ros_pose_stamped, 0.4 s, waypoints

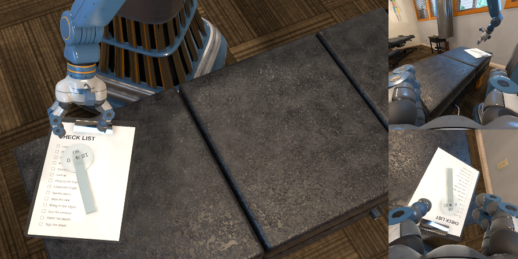R 113 -584 152, 12 -60 -79, -80 -53 28, 71, tips 0 -47 115, 15 46 116, -15 46 117. L 446 55 222, -5 -100 -7, -100 4 3, 115, tips 0 72 116, 15 -71 117, -15 -71 117. Camera 511 -1006 1108, -14 46 -88, 94 33 2
right_pose: {position: {x: 0.1129, y: -0.5835, z: 0.1520}, orientation: {x: 0.853, y: -0.408, z: 0.196, w: 0.259}}
right_gripper: {position: 0.0705}
right_thumb: {thumb_x: 0.0000, thumb_y: -0.0473, thumb_z: 0.1153}
right_index: {index_x: 0.0152, index_y: 0.0458, index_z: 0.1165}
right_middle: {middle_x: -0.0149, middle_y: 0.0458, middle_z: 0.1169}
left_pose: {position: {x: 0.4462, y: 0.0553, z: 0.2222}, orientation: {x: 0.513, y: -0.522, z: 0.464, w: 0.500}}
left_gripper: {position: 0.1146}
left_thumb: {thumb_x: 0.0000, thumb_y: 0.0720, thumb_z: 0.1156}
left_index: {index_x: 0.0152, index_y: -0.0707, index_z: 0.1173}
left_middle: {middle_x: -0.0152, middle_y: -0.0707, middle_z: 0.1173}

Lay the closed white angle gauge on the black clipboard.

finished: true
